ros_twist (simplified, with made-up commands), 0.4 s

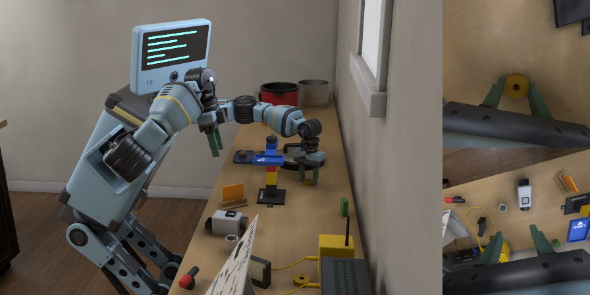R 397 -318 300, 21 0 -98, 0 100 0, 52. L 669 132 18, 1 0 -100, -87 49 -1, 44. Base. Camera 650 -1683 792, -16 93 -33, 99 16 -3

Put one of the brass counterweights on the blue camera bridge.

right_twist: {linear: {x: 0.000, y: 0.000, z: 0.000}, angular: {x: 0.00, y: 0.00, z: 0.00}}
right_gripper: {position: 0.052}
left_twist: {linear: {x: -0.030, y: -0.012, z: 0.186}, angular: {x: 0.00, y: 0.00, z: 0.00}}
left_gripper: {position: 0.033}
cmd_vel: {linear: {x: 0.000, y: 0.000}, angular: {z: 0.000}}
